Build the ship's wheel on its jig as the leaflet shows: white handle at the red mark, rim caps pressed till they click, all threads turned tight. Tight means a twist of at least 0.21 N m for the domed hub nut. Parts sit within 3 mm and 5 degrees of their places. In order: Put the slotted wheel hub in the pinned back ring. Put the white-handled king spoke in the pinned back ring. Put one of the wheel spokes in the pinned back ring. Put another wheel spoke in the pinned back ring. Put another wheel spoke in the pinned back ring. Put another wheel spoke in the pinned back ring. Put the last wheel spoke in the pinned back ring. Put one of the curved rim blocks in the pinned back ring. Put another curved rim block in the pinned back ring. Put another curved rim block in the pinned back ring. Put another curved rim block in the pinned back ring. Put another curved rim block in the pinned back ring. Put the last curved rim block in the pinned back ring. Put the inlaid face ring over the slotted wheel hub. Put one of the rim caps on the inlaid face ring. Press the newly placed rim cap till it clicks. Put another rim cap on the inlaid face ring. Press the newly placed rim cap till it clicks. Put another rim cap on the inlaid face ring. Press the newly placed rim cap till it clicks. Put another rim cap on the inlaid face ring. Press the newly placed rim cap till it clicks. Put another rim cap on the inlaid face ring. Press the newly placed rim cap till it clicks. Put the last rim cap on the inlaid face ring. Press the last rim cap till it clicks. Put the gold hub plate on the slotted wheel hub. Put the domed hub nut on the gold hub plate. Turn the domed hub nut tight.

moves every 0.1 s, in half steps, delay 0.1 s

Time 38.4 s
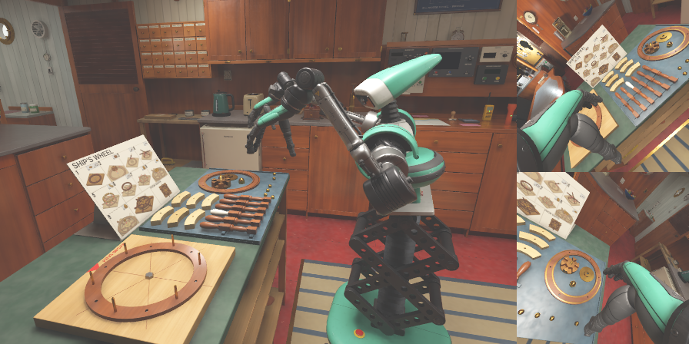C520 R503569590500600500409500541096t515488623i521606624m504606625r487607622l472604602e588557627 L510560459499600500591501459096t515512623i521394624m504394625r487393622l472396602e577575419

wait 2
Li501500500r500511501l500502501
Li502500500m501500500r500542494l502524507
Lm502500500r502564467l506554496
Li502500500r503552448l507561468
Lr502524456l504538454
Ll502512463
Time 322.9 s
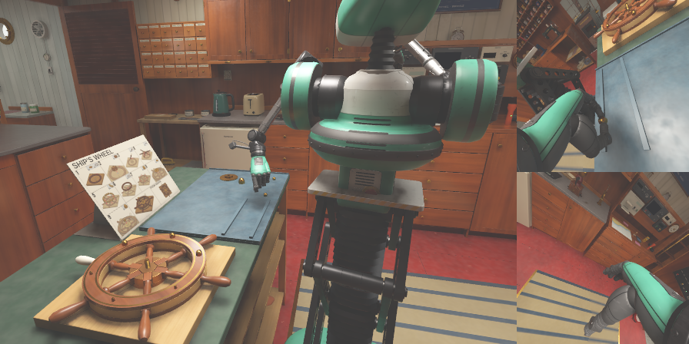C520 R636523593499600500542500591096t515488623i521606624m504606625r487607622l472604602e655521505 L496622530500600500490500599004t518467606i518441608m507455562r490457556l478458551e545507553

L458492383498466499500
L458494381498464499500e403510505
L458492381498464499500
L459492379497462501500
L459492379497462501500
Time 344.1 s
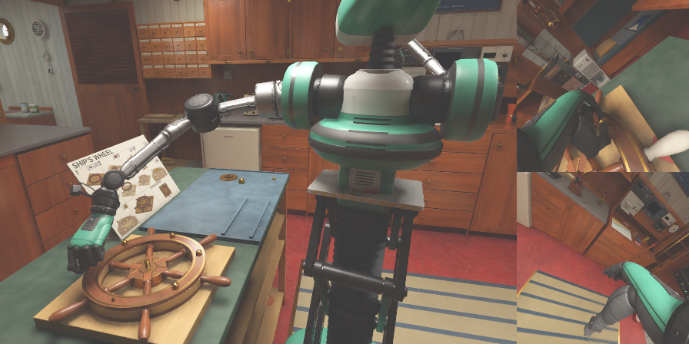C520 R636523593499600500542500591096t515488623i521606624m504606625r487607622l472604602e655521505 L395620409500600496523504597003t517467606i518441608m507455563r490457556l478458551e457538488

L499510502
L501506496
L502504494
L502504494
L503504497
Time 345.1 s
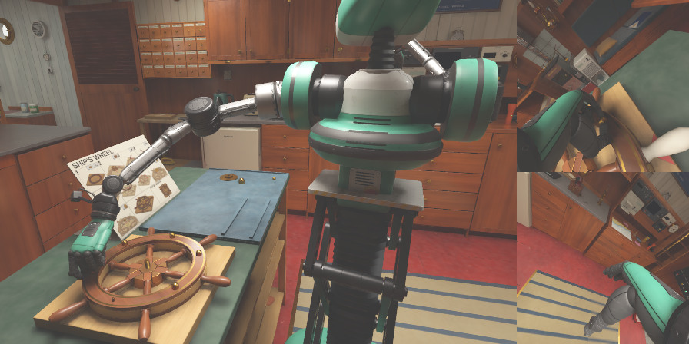C520 R636523593499600500542500591096t515488623i521606624m504606625r487607622l472604602e655521505 L395623409501600495523504597003t517467606i518441607m507455563r490457556l478458551e457540486

L500506500
hold
hold
hold
hold
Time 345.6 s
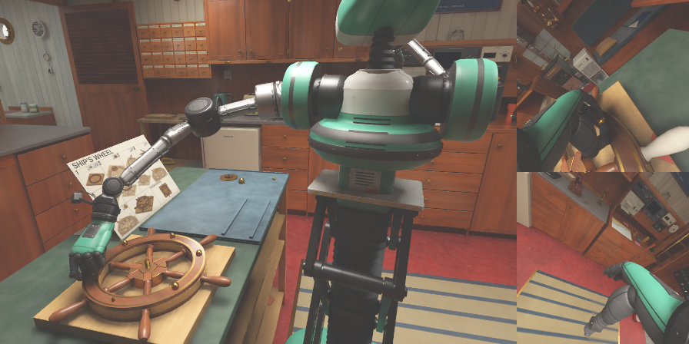C520 R636523593499600500542500591096t515488623i521606624m504606625r487607622l472604602e655521505 L395624409501600495523504597003t517467606i518441607m507455563r490457556l478458551e457540486

hold
hold
Lt501498499i501504498
Lt501500500i500501500
Lt500501500i500499500
Lt499502500i500498500
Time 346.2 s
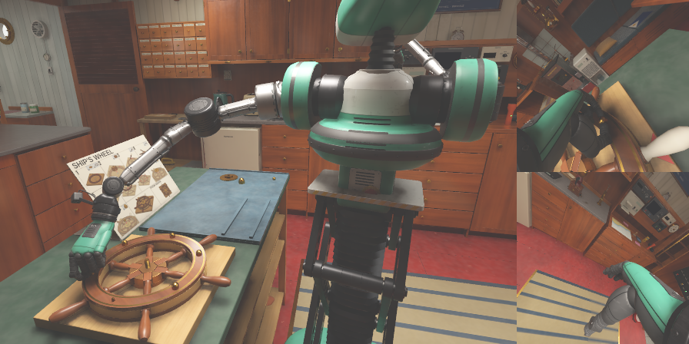C520 R636523593499600500542500591096t515488623i521606624m504606625r487607622l472604602e655521505 L395624409501600495523504597004t518467606i518441608m507455563r490457556l478458551e457540486

Lt499503500i500498500
L500500500t499503500i499497500
Lt500506501i499494500m500501504r500501502l500501503
Lt500503500m500502507r500502506
Lm500502508r500500505l501502506
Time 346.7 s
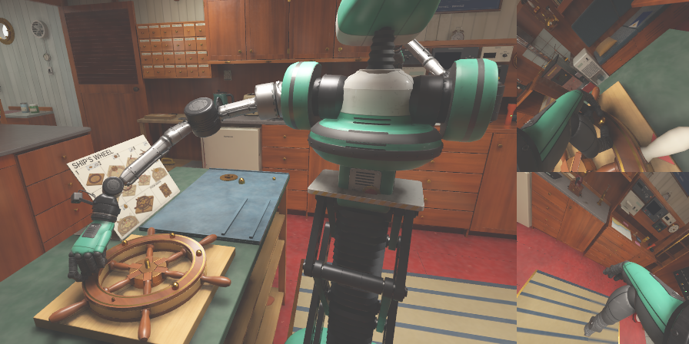C520 R636523593499600500542500591096t515488623i521606624m504606625r487607622l472604602e655521505 L395624409501600495523504597012t517473607i518435608m507456565r490458557l478459552e457540486

Lm499500506r500501503l500501504
Lm499499505r500500502l500500503
Lr500500502l500500502
Lr500500502
Lr500500502
L500494500r500500502l501500501
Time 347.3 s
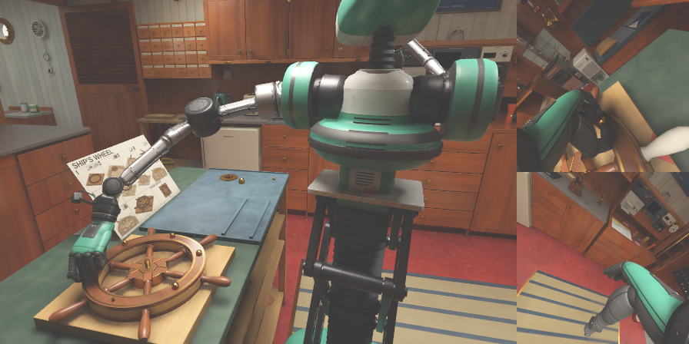C520 R636523593499600500542500591096t515488623i521606624m504606625r487607622l472604602e655521505 L395624409501600495523504597013t517473607i517433608m506457574r490459563l478460558e457540486

L500488500r500500502
L500480500504500501500
L502476501508500501500r500501501l500501501
L503480499508500501500
L500490500506500502500
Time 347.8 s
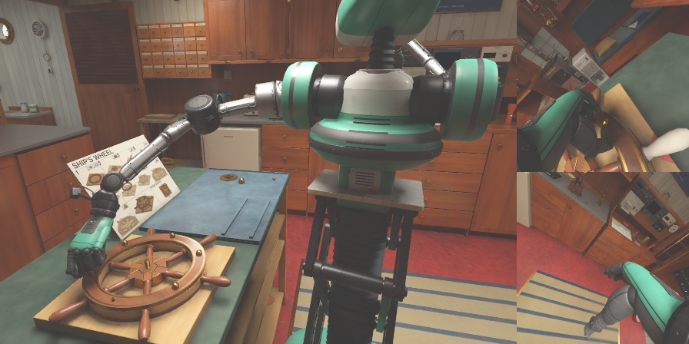C520 R636523593499600500542500591096t515488623i521606624m504606625r487607622l472604602e655521505 L395621409501600498523502597013t517473607i517433608m506457574r490459566l479461559e457538487

hold
hold
hold
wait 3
Lt501495500i501505500
hold
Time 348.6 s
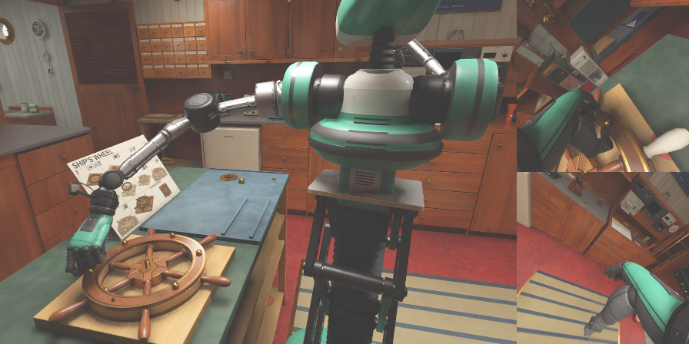C520 R636523593499600500542500591096t515488623i521606624m504606625r487607622l472604602e655521505 L395619409500600500524500597013t517473607i517433608m506457574r490460566l478461560e457537487

Li500505500
L500500500t500498500i500505500
Li501505500
Lt500498500i501505500
L500502500t500497500i501506500
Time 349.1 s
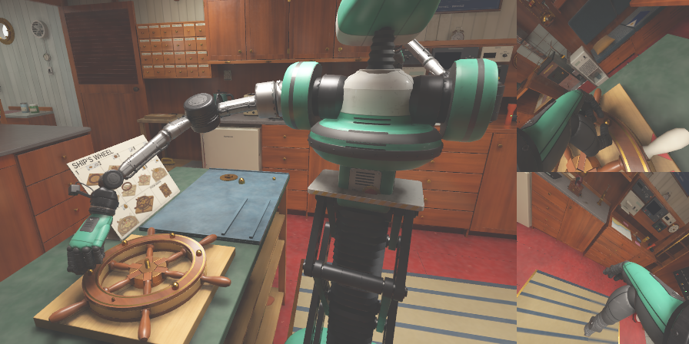C520 R636523593499600500542500591096t515488623i521606624m504606625r487607622l472604602e655521505 L395620409500600500523500597004t518468607i519441608m506457574r490460566l478461560e457537487

Lt500496500i500505500
L500508500i500505500
L501514498t500497499i500504499
L501520498t500497499
L501526503t500497500
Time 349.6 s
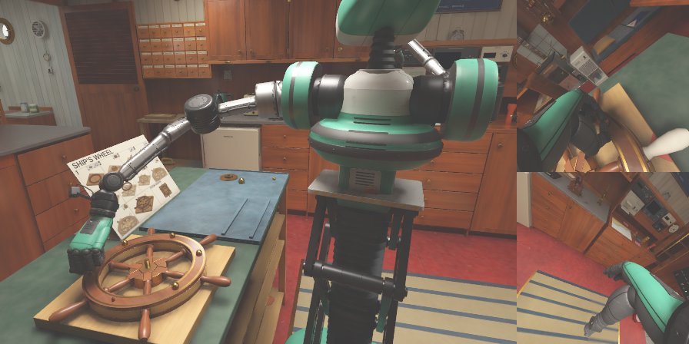C520 R636523593499600500542500591096t515488623i521606624m504606625r487607622l472604602e655521505 L395621409499600500524500597000t518464606i519448607m506457574r490460566l478461560e457538486

L501530503
L501536503t500497501
L501540503
L502540501
hold
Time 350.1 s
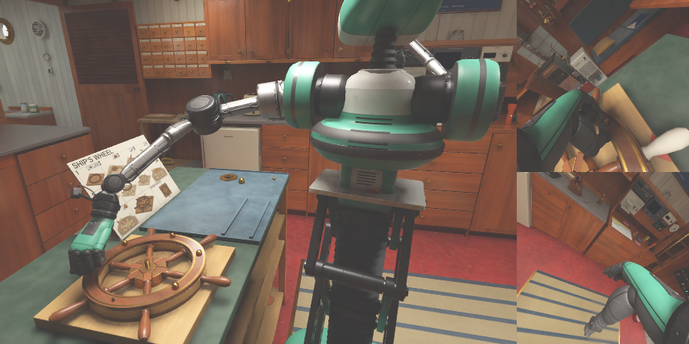C520 R638523594499600500542501591096t515488623i521606624m504606625r487607622l472604602e655521505 L395622409498600499524502597000t517463604i519448605m506457574r490460566l478461560e457539485

L502536501t501499501i500500501
L502526501t501492498i501506498m500500498r500500498l501499498
L501516503t502486494i502511494m500500497r500500497
L499512502t502484492i502513493l501499497
Li502511494m500500497r500500497
Lt502486493m500500497r500500497l500500498
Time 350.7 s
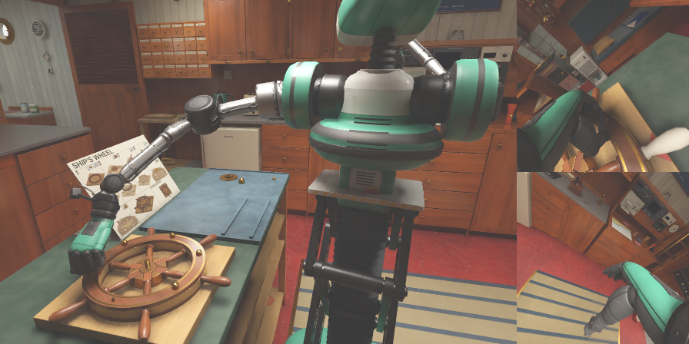C520 R637523593499600500542500591096t515488623i521606624m504606625r487607622l472604602e655521505 L395622409499600500524501597000t517461603i520450604m506456571r490460564l479460558e457538486

Lm500500497l500500498
L502508501t500504503i498491503m500499503r500500502l500500502
L504482501t500510503i497486503r500501503l500500502
L507452509501498498500t500512503i497484503
L519434533500494500500t500510502i498489501m500500502r500500502l500500502
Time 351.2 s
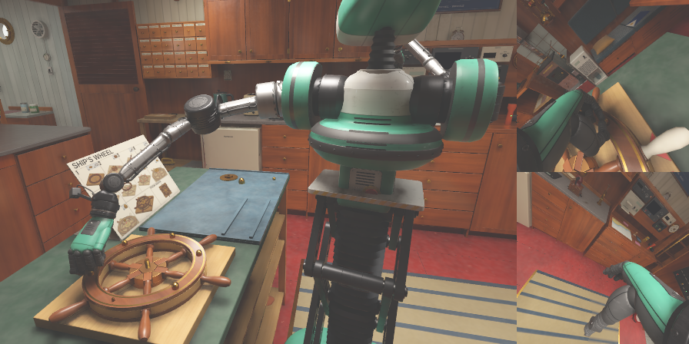C520 R636523593499600500542500591096t515488623i521606624m504606625r487607622l472604602e655521505 L395621409500600500523500597000t517463605i519444607m506456571r490460563l479460557e457538487

L539440565500490500500
L557466591500484500500t500502500i500498500
L564490606501478498500m500501501r500499501l500501501
L566504611501476498500
L567506610501474498500r500500501e543474594
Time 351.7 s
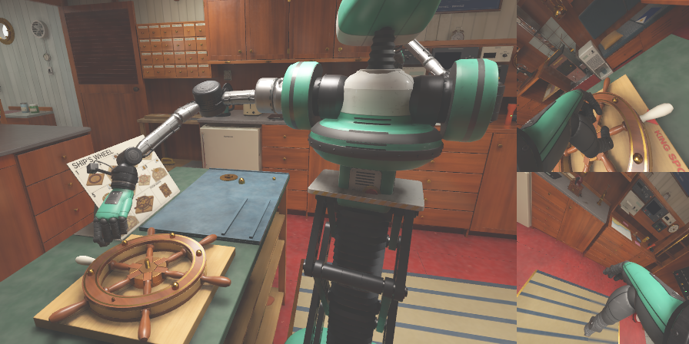C520 R637523593499600500542500591096t515488623i521606624m504606625r487607622l472604602e655521505 L406610427499600500512500599013t517473607i517433608m506456573r490460565l478461559e460528510

L568506608501472498500e550480588
L569504610501470498500e556484582
L569502610501468498500e559484574
L569506610501466498500
L567506610501464498500
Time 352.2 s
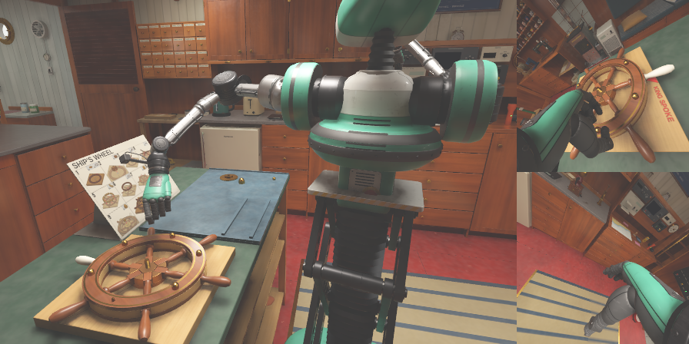C520 R636523593499600500542500591096t515488623i521606624m504606625r487607622l472604602e655521505 L424611456499600500487500599013t517473607i517433608m506457574r490460566l478461560e475522533

L567506610501464498500
L569506610501464498500
L569506610501462498500
L569504610501460498500
L568504612501460498500e556492528
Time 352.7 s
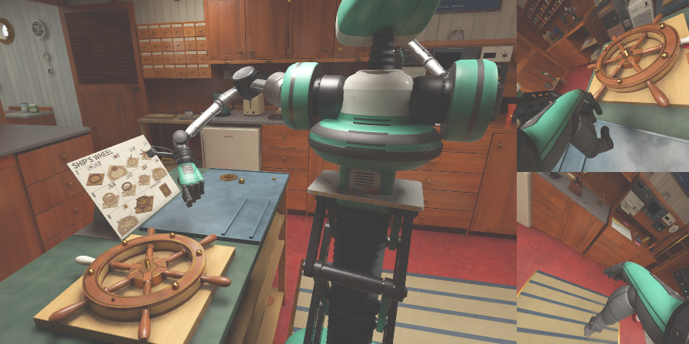C520 R636523593499600500542500591096t515488623i521606624m504606625r487607622l472604602e655521505 L442612484500600500455500590013t517473607i517433608m506457574r490460566l478461560e492519546

L568504612503460499500
L567504610503460499500
L569504610501460498500
L568504612501460498500
L568506612501460498500
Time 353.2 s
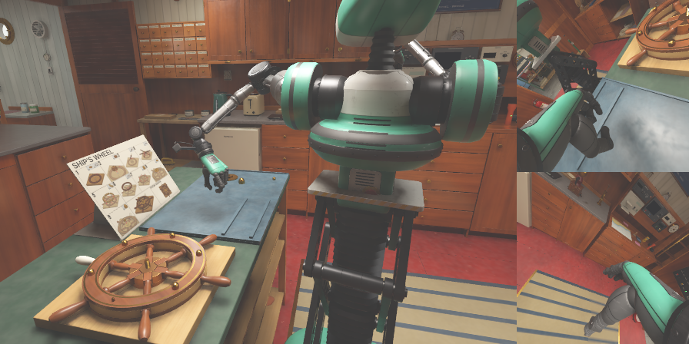C520 R636523593499600500542500591096t515488623i521606624m504606625r487607622l472604602e655521505 L460613513500600500427500568013t517473607i517433608m506457574r490460566l478461560e506515552

L568504612503460499500
L568504612503462499500
L569504610501462498500
L569502610501462498500
L568502612503462499500
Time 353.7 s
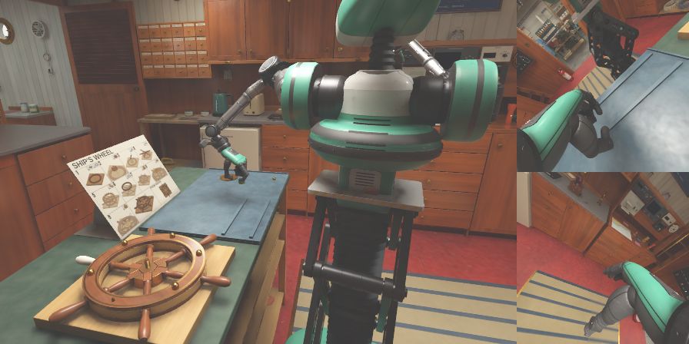C520 R636523593499600500542500591096t515488623i521606624m504606625r487607622l472604602e655521505 L478614542500600499408500539013t517473607i517433608m506457574r490460566l478461560e516510554

L570502613502464501500
L570502613500466500500
L568502612501468498500
L568502612503468499500
L568502612503470499500
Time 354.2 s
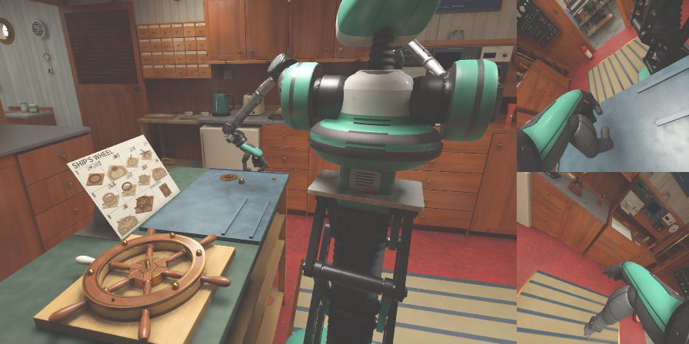C520 R636523593499600500542500591096t515488623i521606624m504606625r487607622l472604602e655521505 L497615571500600499400501508013t517473607i517433608m506457574r490460566l478461560e524509555

L566502611503472499500e533518504
L562508606502476501500e549540506
Re500500500 L559516598502480501500e555562506
L546536574503482499500e543574504
L531552548503486499500e525576501
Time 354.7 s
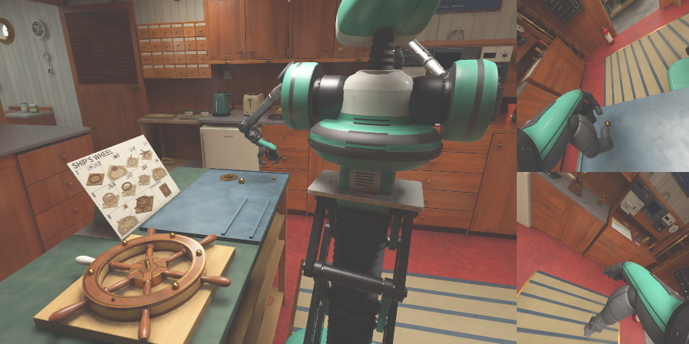C520 R636523593499600500542500591096t515488623i521606624m504606625r487607622l472604602e655521505 L514617599500600499401500485013t517473607i517433608m506457574r490460566l478461560e535517556

L514556525502490501500e513568499
L505548510e508556497
L499530502
hold
hold
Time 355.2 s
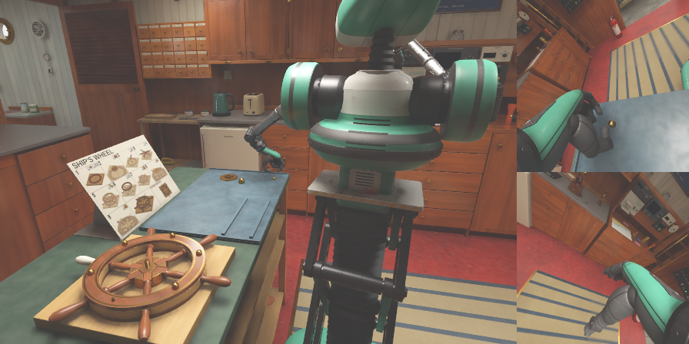C520 R636523593499600500542500591096t515488623i521606624m504606625r487607622l472604602e655521505 L518629605501600499403500477013t517473607i517433608m506457574r490460566l478461560e538533556

hold
L500500500
hold
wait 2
L500508500
L503518499e503522497
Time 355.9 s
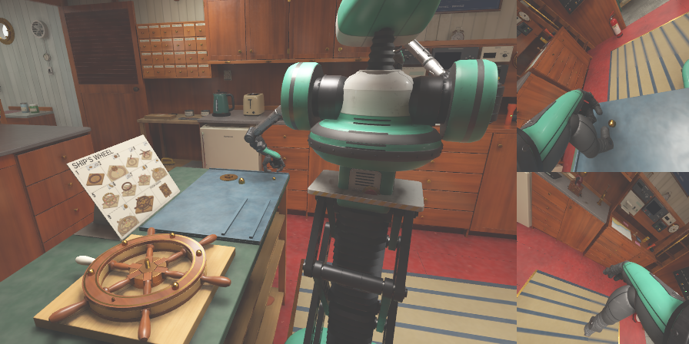C520 R636523593499600500542500591096t515488623i521606624m504606625r487607622l472604602e655521505 L518630605501600500403501477013t517473607i517433608m506457574r490460566l478461560e538533556

L503528499e504534495
L500532500e498534495
L500530500e493526495
L500524500
L500516500
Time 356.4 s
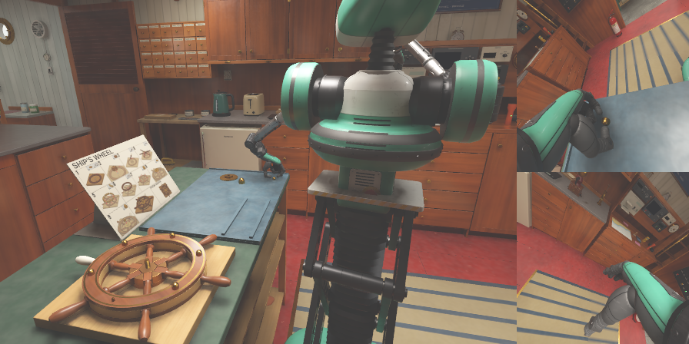C520 R636523593499600500542500591096t515488623i521606624m504606625r487607622l472604602e655521505 L518637605501600500403501477013t517473607i517433608m506457574r490460566l478461560e538540555

L500510500
hold
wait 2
Lt500495500i500505500
hold
Li500505500
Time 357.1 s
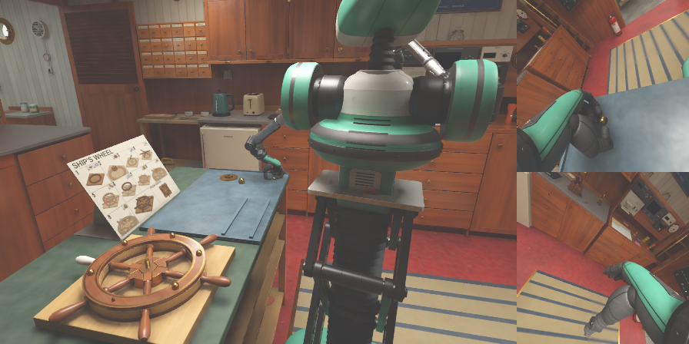C520 R636523593499600500542500591096t515488623i521606624m504606625r487607622l472604602e655521505 L518639605501600500403501477012t517472607i517434608m506457574r490460566l478461560e537542555

Li500505500
Lt500499500i501505500
Lt500499500i501505500
Lt500501499i500501499
Lt500498498i500503498m500500499r500500498l501499499
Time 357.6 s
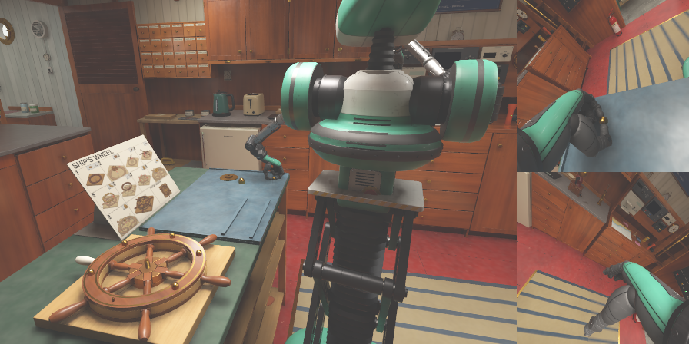C520 R636523593499600500542500591096t515488623i521606624m504606625r487607622l472604602e655521505 L519639605501600500403501477005t517468607i518440608m506457574r490460566l478461560e537542555

Lt501495497i501505497m500500497r500500497l501500497
Lt501494497i501505497
Lt501494498i501507497m500500497r500500497l501500497
Lm500500497r500500497l501499497
Lm500500497
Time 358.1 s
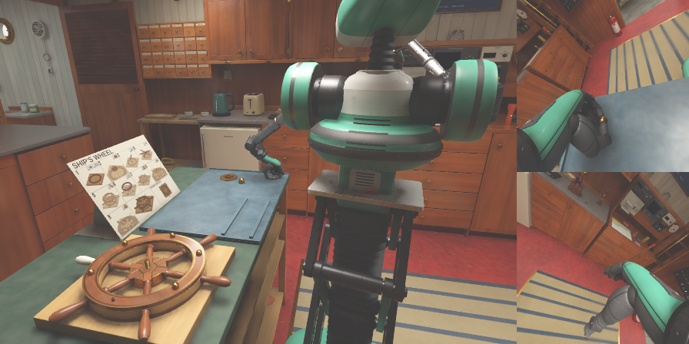C520 R636523593499600500542500591096t515488623i521606624m504606625r487607622l472604602e655521505 L518639605501600500403501477003t518467605i518441607m506457571r490460563l479461557e537542555

Lm500500497r500500497l500500498
Lm500500497l500500498
Lm500500497r500499497l500500498
hold
L499484497m500499498r500499498l500499498
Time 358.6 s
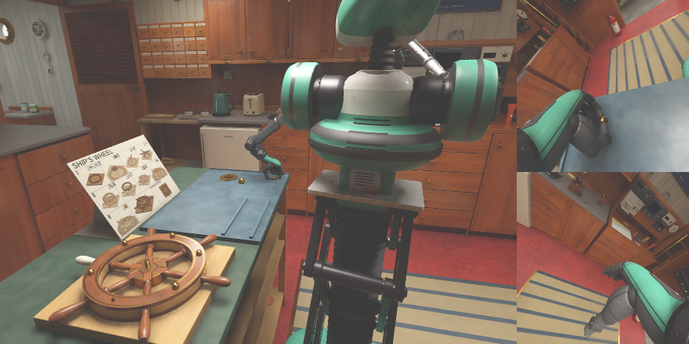C520 R636523593499600500542500591096t515488623i521606624m504606625r487607622l472604602e655521505 L518639605501600500403501477003t518467606i518441608m506457566r490460559l479460553e537542555

L498454495
L492434477501494498500
L480432447501486498500m500499498r499499499l500499499
L463448417500478500500
L452470396500472500500
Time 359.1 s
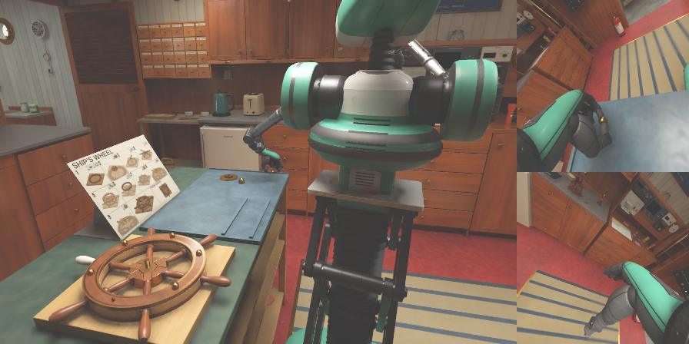C520 R636523593499600500542500591096t515488623i521606624m504606625r487607622l472604602e655521505 L516628600501600501404501472003t518467606i518441608m506456564r490459557l479459551e542532556

L449488384498466499500r500498499
L446496380498460499500
L446496380498458499500
L448496381498456499500e470498506
L448496381498452499500
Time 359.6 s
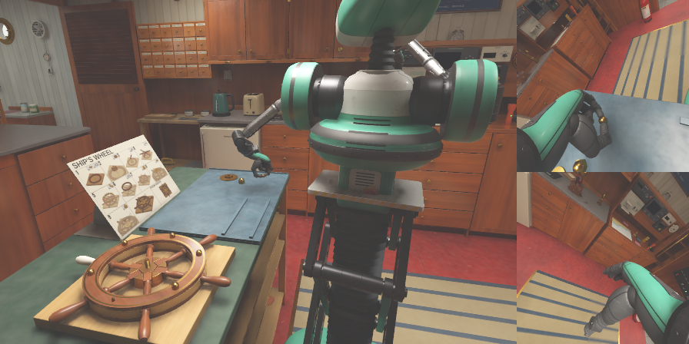C520 R636523593499600500542500591096t515488623i521606624m504606625r487607622l472604602e655521505 L502623570501600501418502443004t518467606i518441608m506455562r490457556l478458551e542523556

L448496381498450499500
L447494383500448500500
L445494382500446500500
L445496382500444500500e406526494
L445496382500444500500e389520483
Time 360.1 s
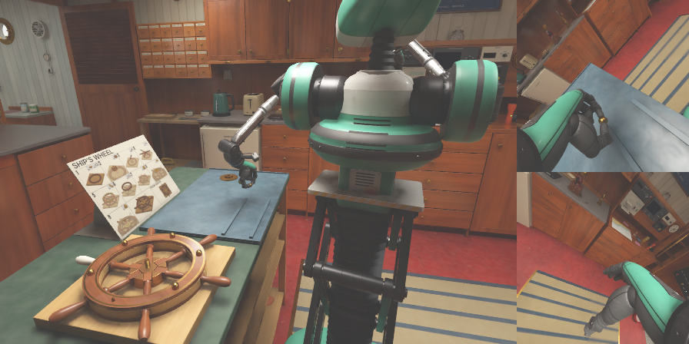C520 R636523593499600500542500591096t515488623i521606624m504606625r487607622l472604602e655521505 L488622539501600502453502412004t518467606i518441608m506455562r490457556l478458551e524525557

L445494382500442500500e354490461
L448494381500440500500e338470437
L448496379498440499500e348474417
L449494377498440499500e375494413
L450494380500440500500
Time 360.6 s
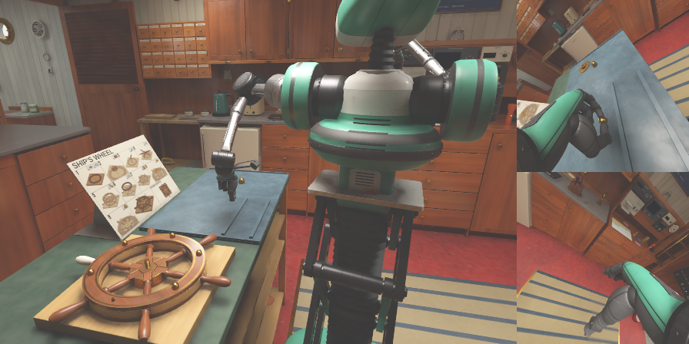C520 R636523593499600500542500591096t515488623i521606624m504606625r487607622l472604602e655521505 L473621508500600503506503400004t518467606i518441608m506455562r490457556l478458551e487524544

L449494382500438500500
L447494383500438500500
L447494383499440502500
L448494381499440502500
L448492381499440502500
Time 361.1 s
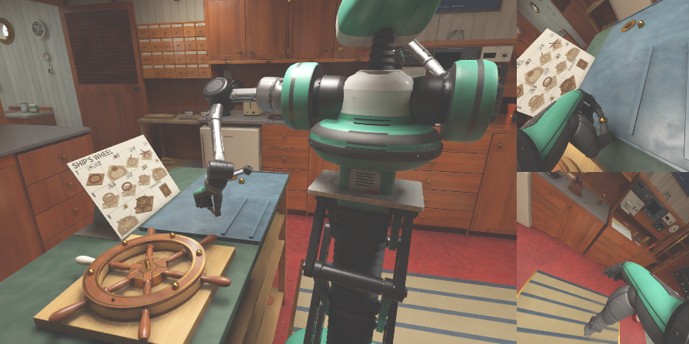C520 R636523593499600500542500591096t515488623i521606624m504606625r487607622l472604602e655521505 L460620476499600503558503419004t518467606i518441608m506455562r490457556l478458551e465528520

L447492383499442502500
L446492385499444502500
L446492385497446501500
L446494385497446501500
L447492383499448502500
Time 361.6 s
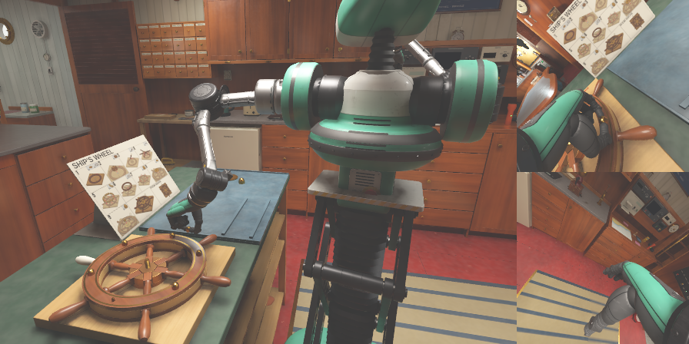C520 R636523593499600500542500591096t515488623i521606624m504606625r487607622l472604602e655521505 L445618445497600502591503459004t518467606i518441608m506455562r490457556l478458551e458531501

L447492383499452502500
L446492385497454501500e494498433
L444494384497456501500
L445492387497462501500
L449494392497466501500
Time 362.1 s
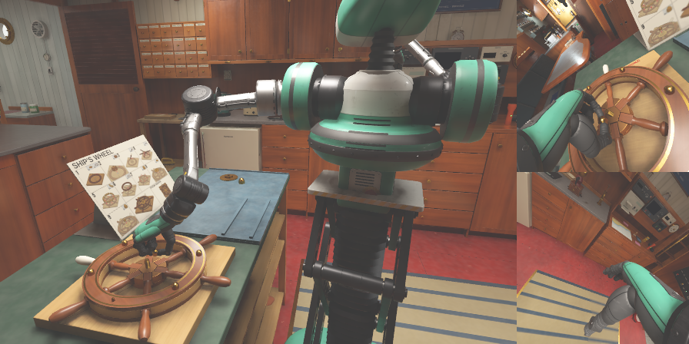C520 R636523593499600500542500591096t515488623i521606624m504606625r487607622l472604602e655521505 L431617413496600501600504503004t518467606i518441608m506455562r490457556l478458551e456531482

L452496402497470501500
L458500415497476501500
L468506434497484501500
L476518456
L485522477500498500500
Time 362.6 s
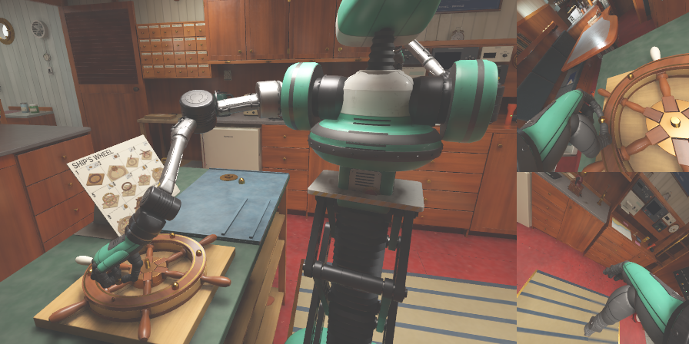C520 R636523593499600500542500591096t515488623i521606624m504606625r487607622l472604602e655521505 L420617388496600499596504527004t518467606i518441608m506455562r490457556l478458551e458533465

L492512493
hold
L499500504497500501500
hold
hold
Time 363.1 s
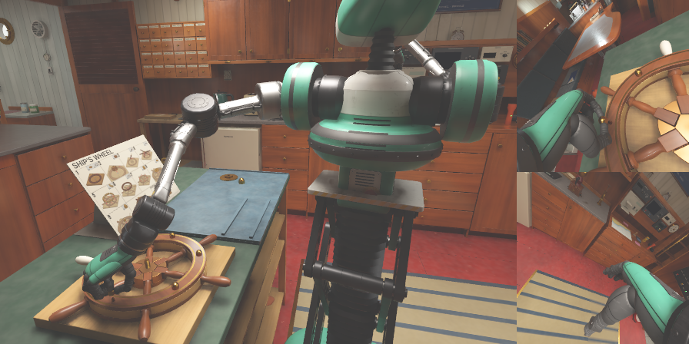C520 R636523593499600500542500591096t515488623i521606624m504606625r487607622l472604602e655521505 L418620385496600499596504528004t518467606i518441608m506455562r490457556l478458551e460535461

hold
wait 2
L500502504
L501506509499500502500
L502510507
L501510503
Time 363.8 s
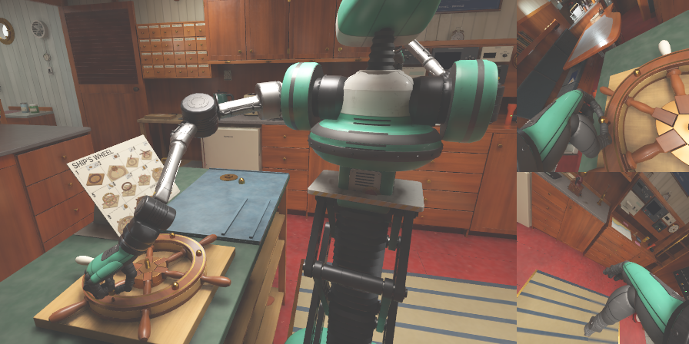C520 R636523593499600500542500591096t515488623i521606624m504606625r487607622l472604602e655521505 L418620386496600498596505528004t518467606i518441608m506455562r490457556l478458551e459535462

L499508497
L498506495
L498504495
L497502497
L499504497
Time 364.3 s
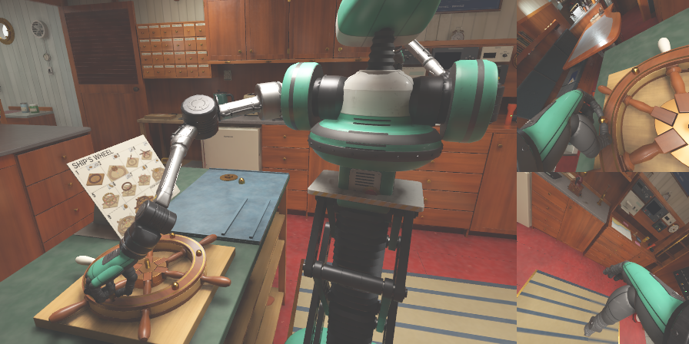C520 R636523593499600500542500591096t515488623i521606624m504606625r487607622l472604602e655521505 L418623386495600498596505528004t518467606i518441608m506455562r490457556l478458551e460536461

L499504497
L499504497
L500504500
L502506501
L501506503
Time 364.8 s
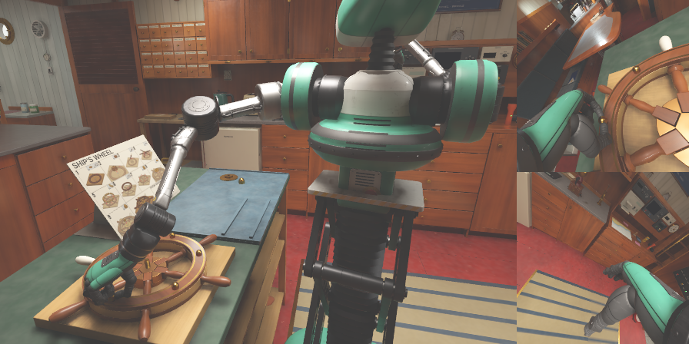C520 R636523593499600500542500591096t515488623i521606624m504606625r487607622l472604602e655521505 L418623385495600498596505528003t518467606i518442608m506455562r490457556l478458551e460537460

L500504500
hold
Lt499495498i501507496
hold
hold
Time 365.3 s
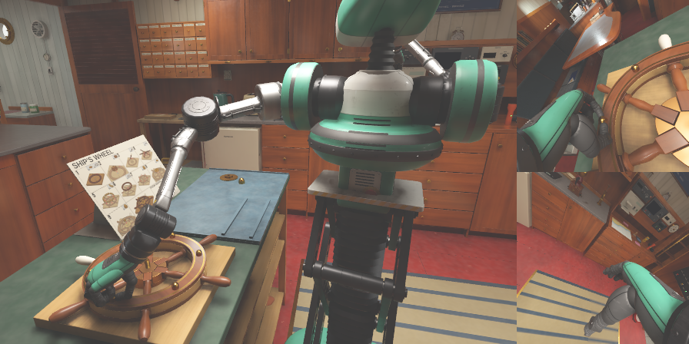C520 R636523593499600500542500591096t515488623i521606624m504606625r487607622l472604602e655521505 L418625385495600498596505528003t518467606i518442608m506455562r490457556l478458551e460537460

hold
hold
hold
Lt500498499i501504498
Lt500500499i500501500
Lt500501500i500499500
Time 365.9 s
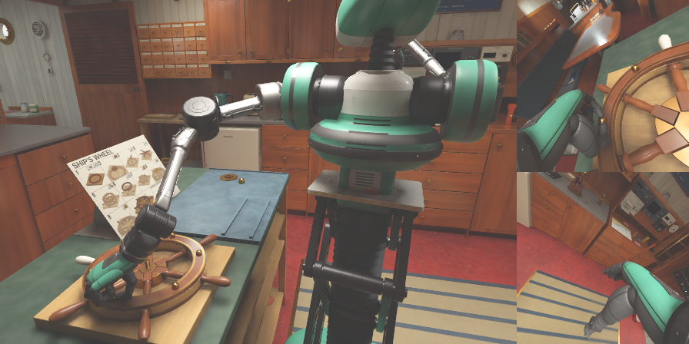C520 R636523593499600500542500591096t515488623i521606624m504606625r487607622l472604602e655521505 L418624385495600498596505528003t517467606i518442608m506455562r490457556l478458551e460537460

Lt500502500i500498500
Lt500503501i500498500
Lt500503501i500497500
Lt500506501i499493499m500501504r500502504l500501503
Lt500504500m500502507r500501504
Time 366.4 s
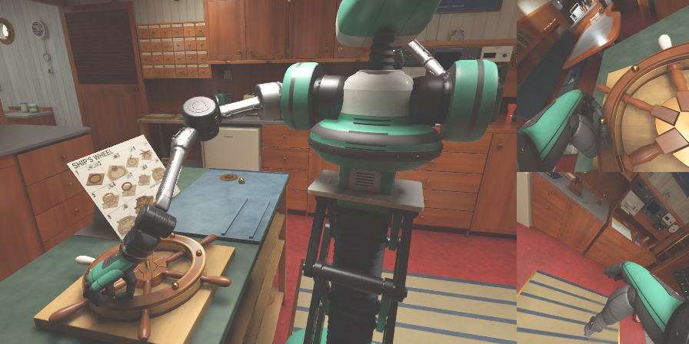C520 R636523593499600500542500591096t515488623i521606624m504606625r487607622l472604602e655521505 L418624385495600498596505528008t517470607i518439608m506455562r490457556l478458551e460537460

Lt500503500i499496500m500501508r500502507l501502506
Lt500501499m500501507r500500504l500501503
Lm500500505r500500504
Lt500499500r500500502l500500502
Lr500500502
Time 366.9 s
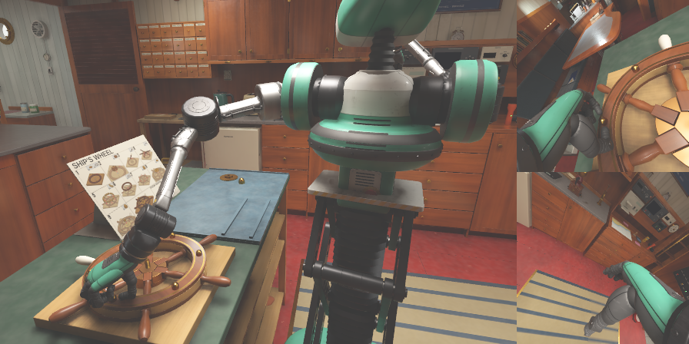C520 R636523593499600500542500591096t515488623i521606624m504606625r487607622l472604602e655521505 L418624385495600498596505528014t517474606i517433608m506457572r490459563l478460556e460537460

Lm500500501
L500494500r500501501l501500502
L500488500r500501501
L499480502503500497500
L499476502505500493500r500500501
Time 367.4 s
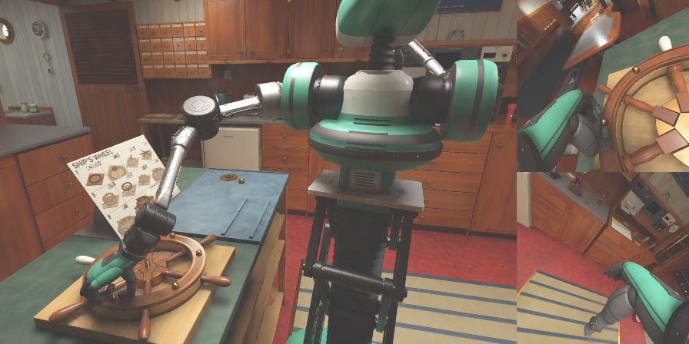C520 R636523593499600500542500591096t515488623i521606624m504606625r487607622l472604602e655521505 L418623386495600499596505528013t517473607i517432608m506457574r490460565l479461559e460536460

L500480500504500491500
L500490500
hold
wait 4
Lt501495500i501505500
hold
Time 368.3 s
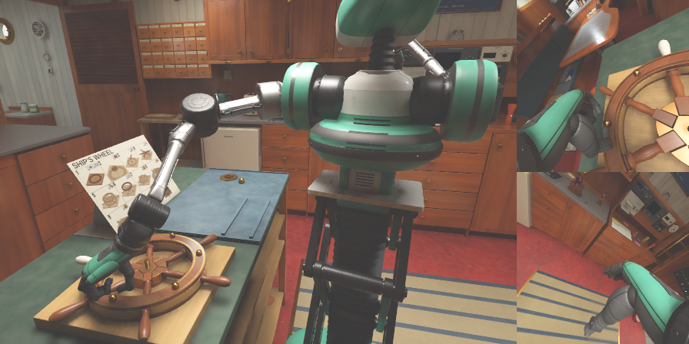C520 R636523593499600500542500591096t515488623i521606624m504606625r487607622l472604602e655521505 L418620386500600501596500528013t517473607i517432608m506457574r490459566l479461559e460535461

L502500501t500496500i501505500
Li501505500
Li500505500
L500502500t500499500i500505500
Lt500497500i500505500
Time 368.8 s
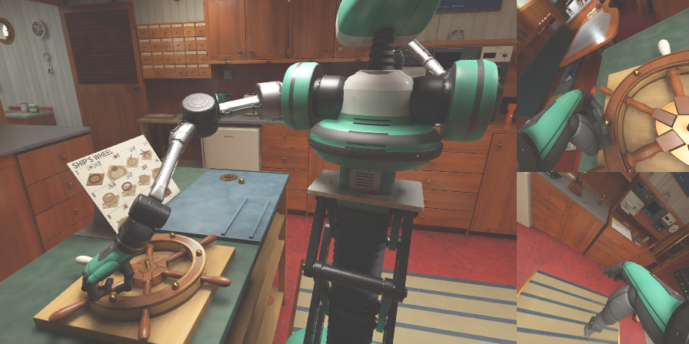C520 R636523593499600500542500591096t515488623i521606624m504606625r487607622l472604602e655521505 L418620386500600501596500528004t517468607i519440608m506457574r490459566l479461559e460535461

L500502500t500496500i501505500
L500508500i501505500
L500514500t500497499i501505499
L500520500t500497499
L502526501
